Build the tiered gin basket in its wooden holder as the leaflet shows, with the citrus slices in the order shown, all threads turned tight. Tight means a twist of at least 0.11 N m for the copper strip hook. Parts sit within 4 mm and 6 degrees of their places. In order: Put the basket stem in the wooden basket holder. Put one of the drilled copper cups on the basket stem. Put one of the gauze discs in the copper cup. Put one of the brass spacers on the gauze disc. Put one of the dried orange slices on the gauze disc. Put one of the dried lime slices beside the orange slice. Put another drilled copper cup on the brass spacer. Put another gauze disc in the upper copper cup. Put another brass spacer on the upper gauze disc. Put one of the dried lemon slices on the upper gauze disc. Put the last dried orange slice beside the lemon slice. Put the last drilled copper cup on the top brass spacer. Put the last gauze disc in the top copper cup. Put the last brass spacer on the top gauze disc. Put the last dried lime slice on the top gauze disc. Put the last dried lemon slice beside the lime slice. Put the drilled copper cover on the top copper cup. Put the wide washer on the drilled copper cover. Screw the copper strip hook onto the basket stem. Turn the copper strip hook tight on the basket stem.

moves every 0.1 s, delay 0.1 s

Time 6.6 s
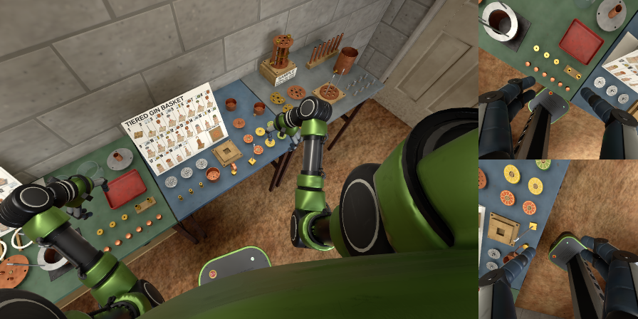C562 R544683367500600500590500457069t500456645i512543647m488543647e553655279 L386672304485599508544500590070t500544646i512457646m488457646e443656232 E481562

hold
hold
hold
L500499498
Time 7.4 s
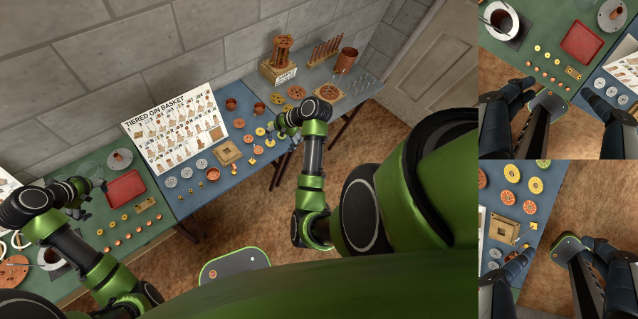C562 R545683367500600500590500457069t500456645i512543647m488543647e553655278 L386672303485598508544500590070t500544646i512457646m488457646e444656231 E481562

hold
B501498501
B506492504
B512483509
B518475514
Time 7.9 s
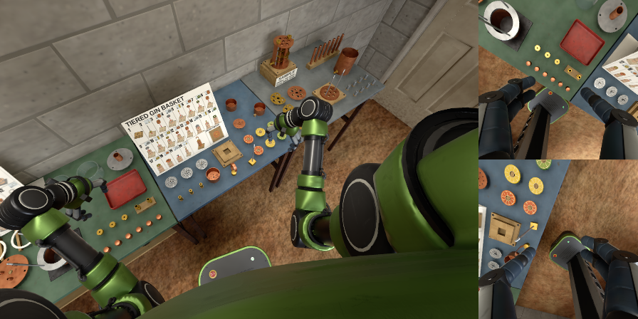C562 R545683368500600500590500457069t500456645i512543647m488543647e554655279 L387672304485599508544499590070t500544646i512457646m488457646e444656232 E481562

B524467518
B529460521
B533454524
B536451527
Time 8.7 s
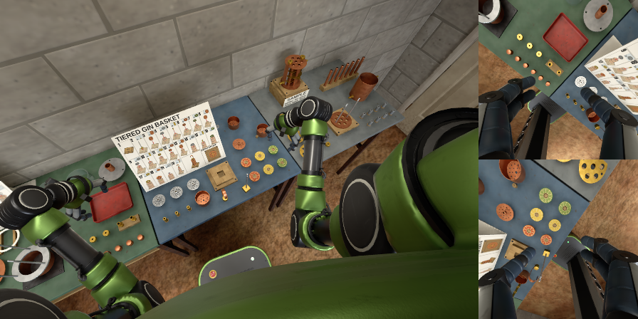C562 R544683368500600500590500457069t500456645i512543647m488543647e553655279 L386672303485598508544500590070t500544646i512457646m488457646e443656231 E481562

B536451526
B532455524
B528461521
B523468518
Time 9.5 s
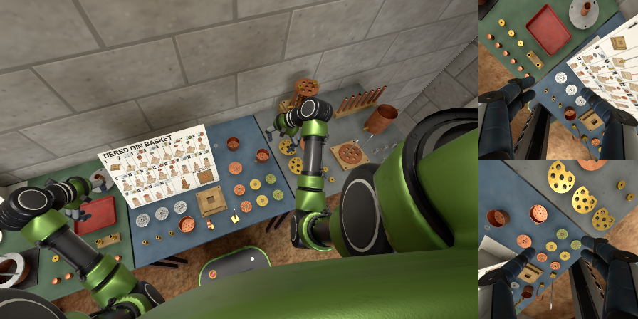C562 R544683366500600500590500457069t500456645i512543647m488543647e552655276 L386671302484598508544500590070t500544646i512457646m488457646e443656229 E481562

hold
hold
hold
hold
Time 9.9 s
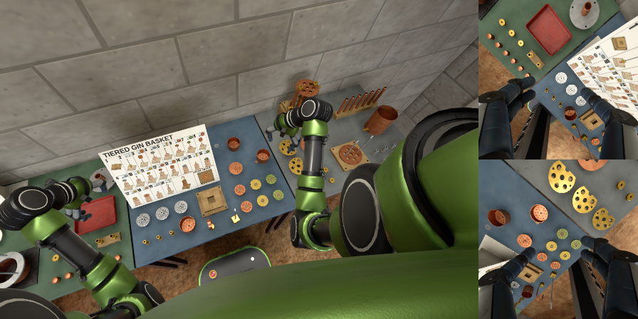C562 R545683367500600500590500457069t500456645i512543647m488543647e553655279 L387671303485598508544499590070t500544646i512457646m488457646e444656232 E481562

hold
hold
hold
hold
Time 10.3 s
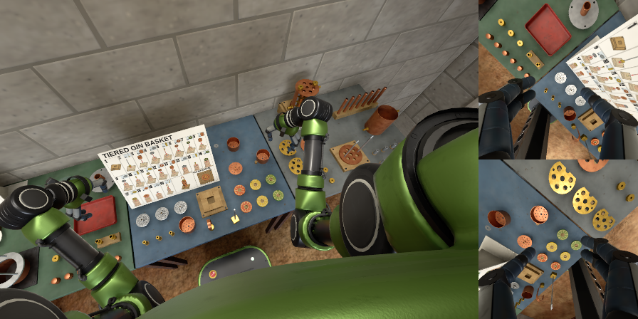C562 R545683367500600500590500457069t500456645i512543647m488543647e553655278 L386672303485599508544500590070t500544646i512457646m488457646e443656231 E481562

E506499
E526495
E552489
E571486
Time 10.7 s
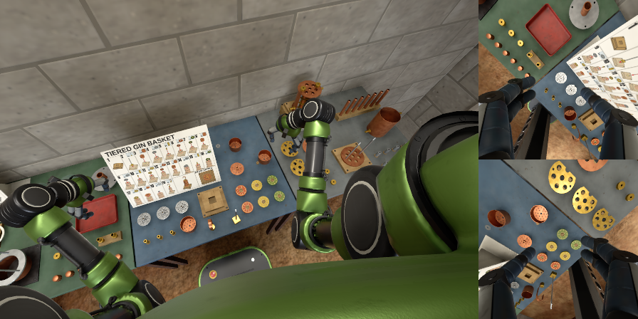C562 R549683366500600500589500454069t500456645i512543647m488543647e554655277 L389672307485599508546500589070t500544646i512457646m488457646e444656233 E483562

E569486
E546491
hold
hold
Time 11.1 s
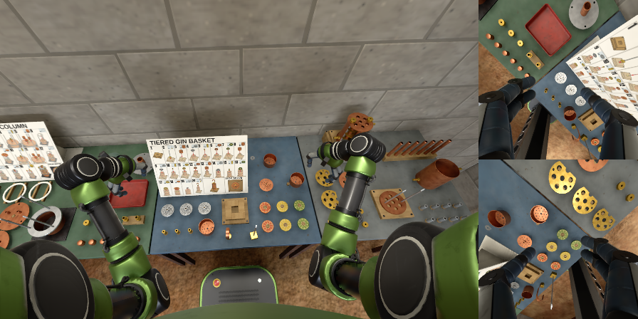C558 R583684348500600500573500431069t500456645i512543647m488543647e563656260 L412672334488599512569500573070t500544646i512457646m488457646e445657248 E498558

hold
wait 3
R500499499 L500499499
hold
R500498499e501506503 Le498506504
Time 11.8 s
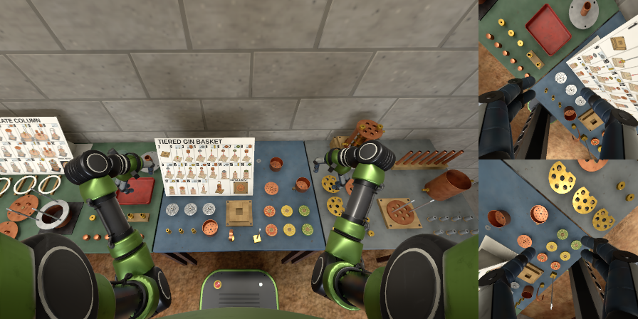C558 R586684345500600500571500429069t500456645i512543647m488543647e564656258 L415673337488599512571500571070t500544646i512457646m488457646e446657250 E500558

Re502511505 L500499499e496511507
Re503516507 Le495517510
Re504519508 L500498499e494520512
Re504522509 Le493522514
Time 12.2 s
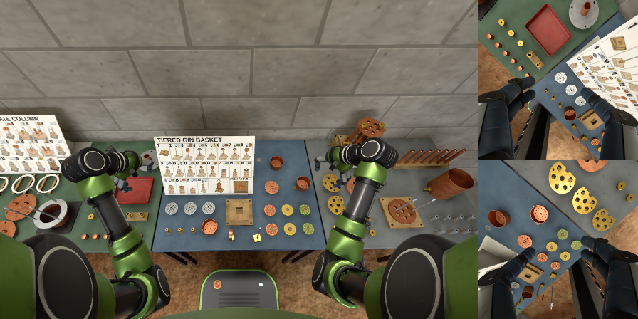C558 R586680345500600500571500429069t500456645i512543647m488543647e565655260 L415669337488598512571500571070t500544646i512457646m488457646e445656251 E500558

Re505523511 Le492524515
R500499499e505524512 L500499499e491524516
Re505523512 Le491523516
Re505521511 L500500499e492521515
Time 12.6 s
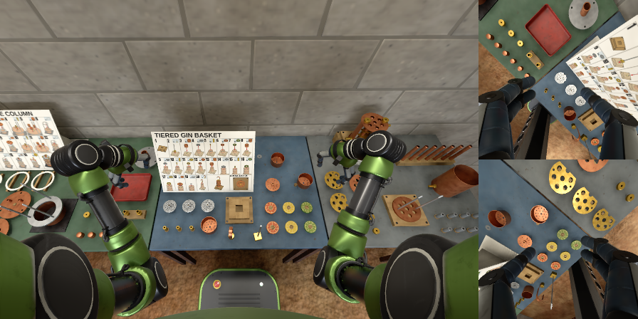C558 R586672345500600500571500429069t500456645i512543647m488543647e566655262 L415660337488598513571500571070t500544646i512457646m488457646e443656255 E500558

R500500499e505518510 Le493518514
Re504514508 Le494514511
L500500499
hold
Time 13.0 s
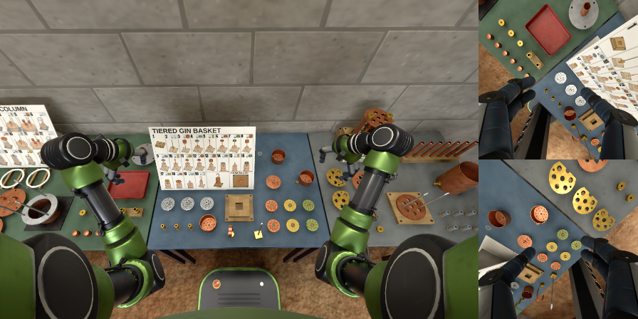C558 R586666345500600500571500429069t500456645i512543647m488543647e567654265 L415654337488598512571500571070t500544646i512457646m488457646e440656260 E500558

hold
hold
R499510503498498501500t500497500i500503500m500503500 L511505496499502499500t500495500i500505500m500505500
R498521508496495503500 L523510493497503499500t500488500i500512500m500512500
R496536515492492505500 L540516489495505498500t500488500i500512500m500512500
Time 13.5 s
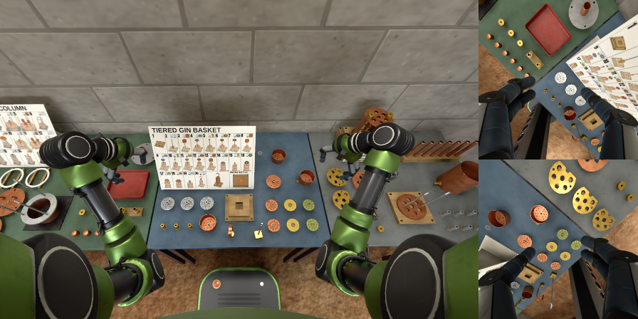C558 R586666345500600500571500430070t500455645i512543647m488543647e568655266 L416654337488599512571500570068t500543646i512458647m488458647e440656260 E500558

R496546520490490507500 L553521486494507497500t500497500i500502500m500502500
R495555523488488508500 L561524484493509496500t500488497i500509498m500509498
R494558524488488508500 L564526483493509495500t500497500i500502500m500502500
R493560524488487508500 L565527482493509495500t500489498i500509499m500509499
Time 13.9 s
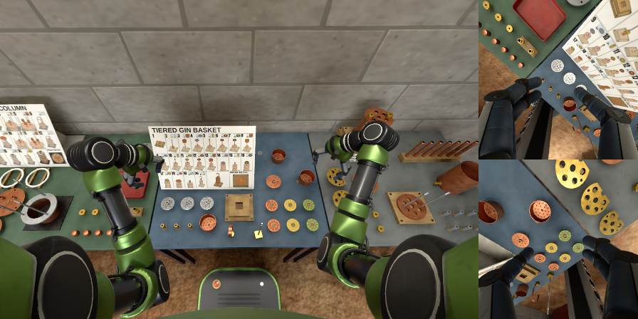C558 R584679351494599488578498438075t500453645i512545647m488545647e570653272 L431660333491599507576502565047t500532645i512468646m488468646e445657253 E500558

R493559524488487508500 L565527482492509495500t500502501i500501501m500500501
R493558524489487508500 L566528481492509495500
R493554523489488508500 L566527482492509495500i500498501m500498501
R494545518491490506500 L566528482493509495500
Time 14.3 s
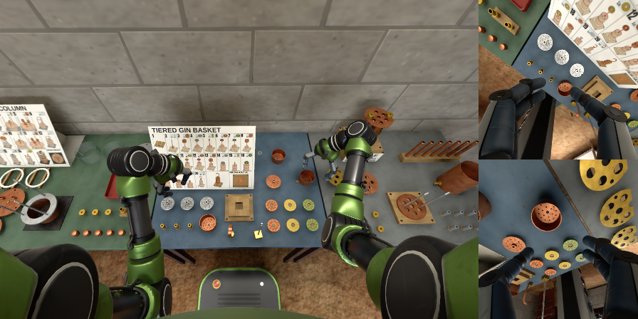C558 R582699359487595473587497450075t500453645i512545647m488545647e573647285 L453669327496600499582504557039t500528645i512473646m488472646e448658245 E500558

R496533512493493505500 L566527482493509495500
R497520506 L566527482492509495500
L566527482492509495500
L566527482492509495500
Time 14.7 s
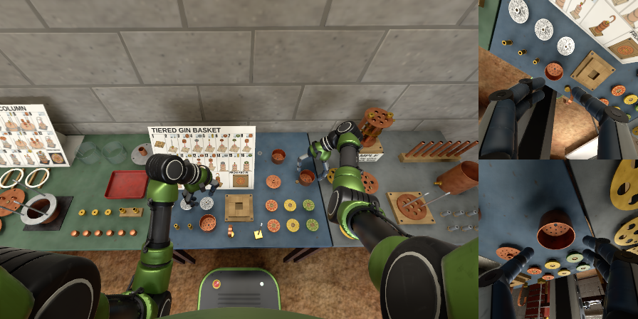C558 R581712364484591463591499459075t500453645i512545647m488545647e577638299 L474678321500600490588505548041t500530645i512472647m488471647e447657240 E500558

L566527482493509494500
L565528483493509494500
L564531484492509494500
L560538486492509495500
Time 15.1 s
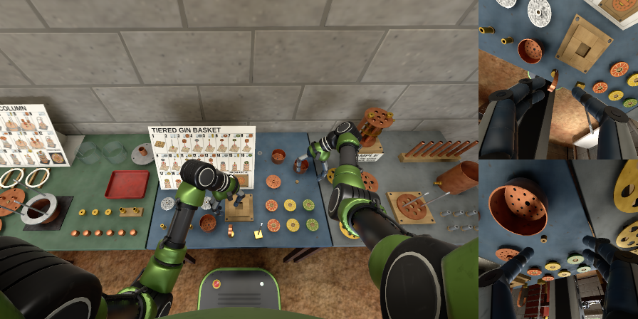C558 R580712365484591463591499459075t500453645i512545647m488545647e577638300 L496687316503598481592504538041t500530645i512472647m488471647e447657243 E500558

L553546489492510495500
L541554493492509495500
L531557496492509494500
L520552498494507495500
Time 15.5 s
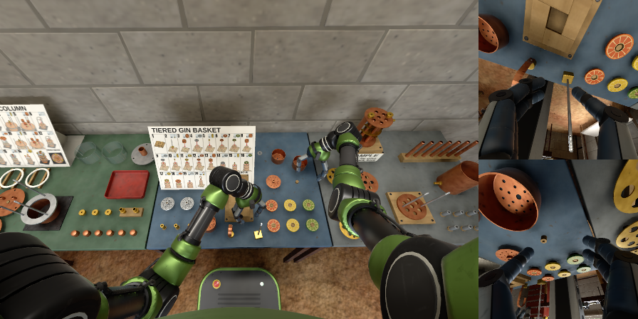C558 R580712365484591463591499459075t500453645i512545647m488545647e577638300 L514701312505596472596503527041t500530645i512472647m488471647e450657249 E500558

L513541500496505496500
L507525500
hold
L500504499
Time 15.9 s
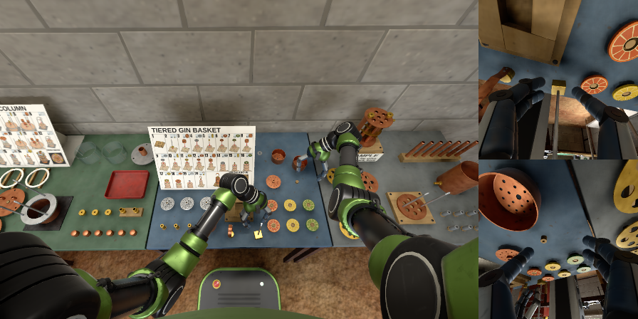C558 R580712365484591463591499459075t500453645i512545647m488545647e577638299 L519716311506594465598501520041t500530645i512472647m488471647e453657254 E500558

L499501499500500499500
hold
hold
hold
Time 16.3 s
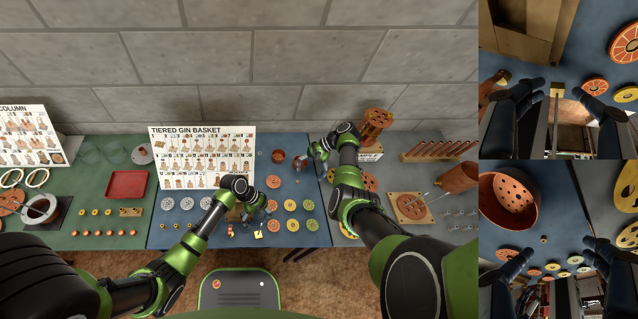C558 R580712365484591463591499459075t500453645i512545647m488545647e577638300 L520717312507593465598500520041t500530645i512472647m488471647e453657254 E500558

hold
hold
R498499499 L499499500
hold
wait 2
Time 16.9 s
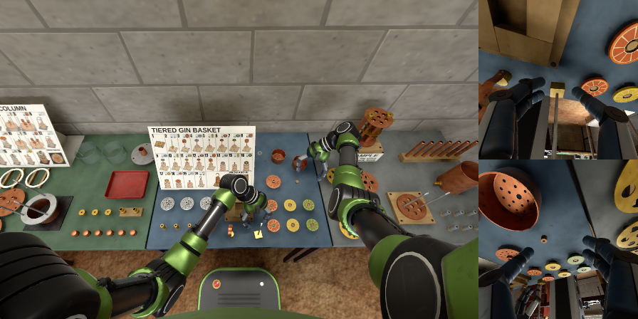C558 R580712365484591463591499459075t500453645i512545647m488545647e577638300 L520717312507593465598500520041t500530645i512472647m488471647e453657254 E500558

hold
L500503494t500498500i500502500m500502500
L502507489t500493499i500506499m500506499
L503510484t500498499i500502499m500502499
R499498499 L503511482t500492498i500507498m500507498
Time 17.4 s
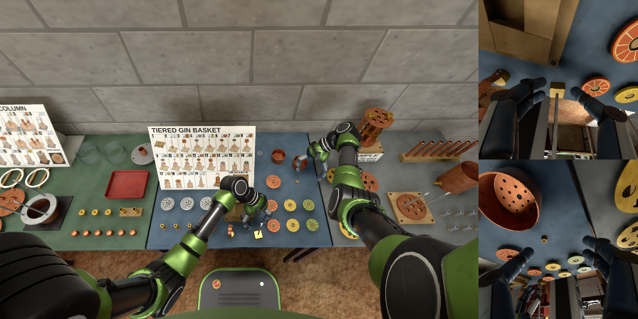C558 R580713365484591463591499459075t500453645i512545647m488545647e577638299 L520718310507593465598500520034t500526645i512475646m488474646e453657253 E500558

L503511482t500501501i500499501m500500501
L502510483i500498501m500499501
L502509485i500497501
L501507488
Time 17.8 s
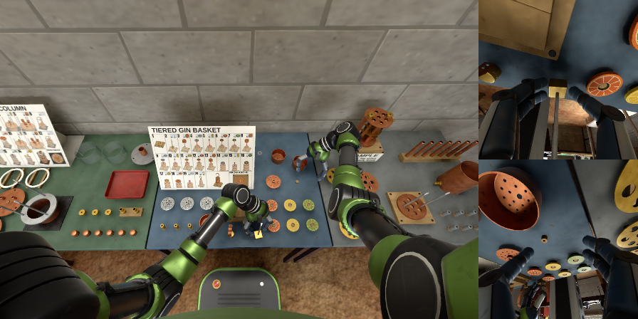C558 R580712365484591463591499459075t500453645i512545647m488545647e577638300 L521722305507593465598500520033t500526645i512475647m488475647e451657251 E500558

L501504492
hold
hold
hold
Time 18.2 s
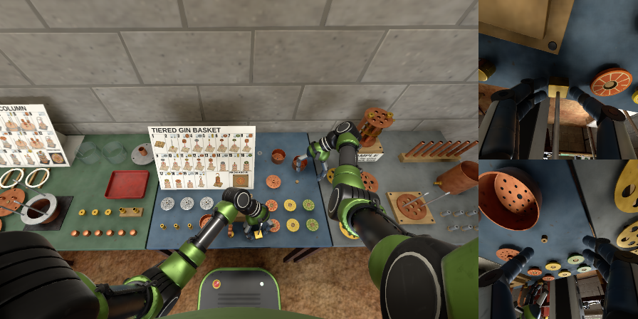C558 R580712365484591463591499459075t500453645i512545647m488545647e577638300 L522723302507593465598500520034t500526646i512475647m488475647e450657249 E500558

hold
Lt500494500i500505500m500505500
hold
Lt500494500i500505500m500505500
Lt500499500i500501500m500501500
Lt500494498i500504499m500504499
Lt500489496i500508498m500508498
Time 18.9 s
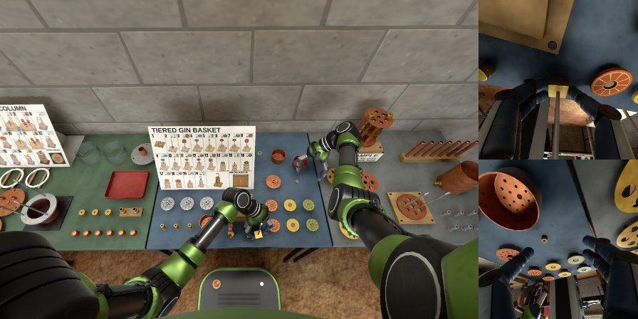C558 R580712365484591463591499459075t500453645i512545647m488545647e577638300 L522723302507593465598500520028t500522646i512478647m488478647e450657249 E500558

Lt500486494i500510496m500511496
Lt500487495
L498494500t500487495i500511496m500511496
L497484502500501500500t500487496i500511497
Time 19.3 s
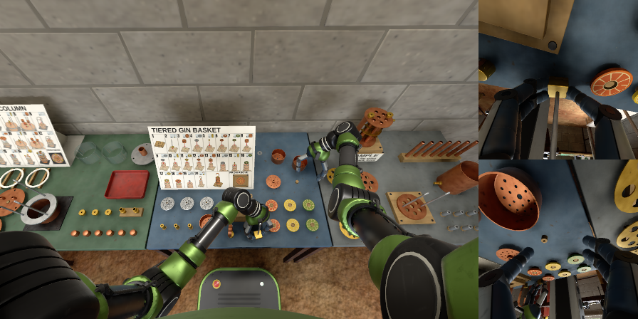C558 R580712365484591463591499459075t500453645i512545647m488545647e577638300 L522723302507593465598500520025t500520645i512478646m488479647e450657249 E500558

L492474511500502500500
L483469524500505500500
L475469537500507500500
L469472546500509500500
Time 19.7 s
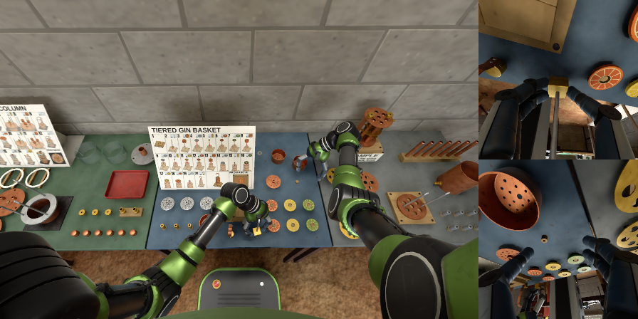C558 R580712365484591463591499459075t500453645i512545647m488545647e577638300 L520717305506593465598500518025t500521645i512479646m488479647e451657250 E500558

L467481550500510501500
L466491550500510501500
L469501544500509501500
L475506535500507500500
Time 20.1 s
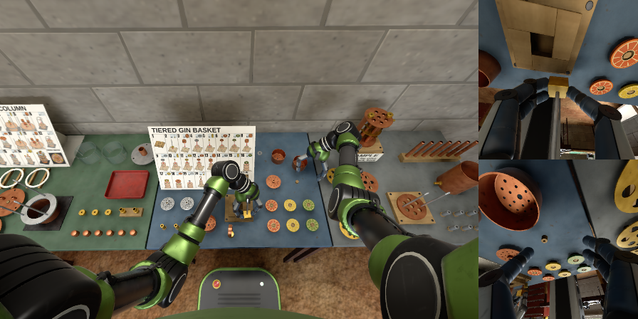C558 R580712365484591463591499459075t500453645i512545647m488545647e577638299 L510710321503593464600500508025t500520645i512478647m488479647e454656260 E500558

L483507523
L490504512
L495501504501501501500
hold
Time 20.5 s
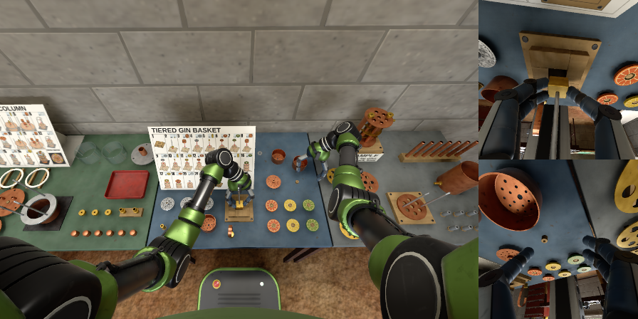C558 R580712364484591463591499459075t500453645i512545647m488545647e577638299 L503713330501593464600500502025t500520645i512478647m488479647e456654268 E500558

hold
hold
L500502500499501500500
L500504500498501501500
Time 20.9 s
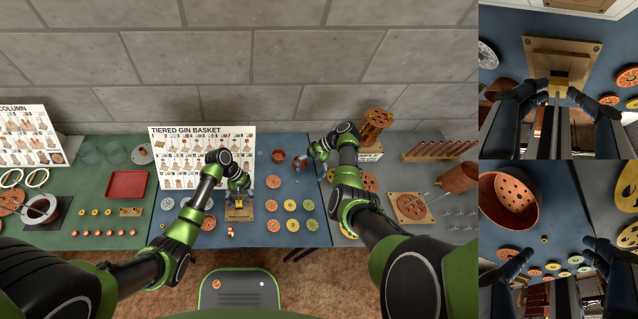C558 R580712365484591463591499459075t500453645i512545647m488545647e577638299 L503713331500594465600501501025t500520645i512478647m488479647e456654269 E500558

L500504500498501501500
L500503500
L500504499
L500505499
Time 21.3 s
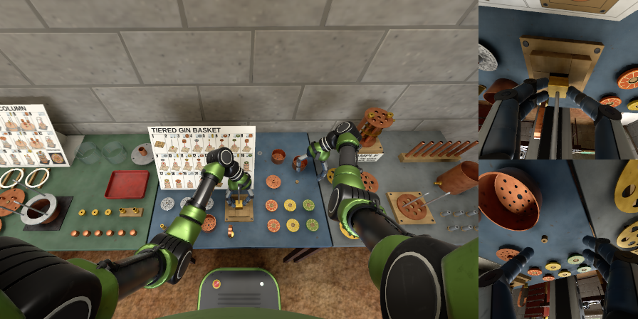C558 R580712365484591463591499459075t500453645i512545647m488545647e577638299 L503714331498593463600502500025t500520645i512478647m488479647e457654270 E500558

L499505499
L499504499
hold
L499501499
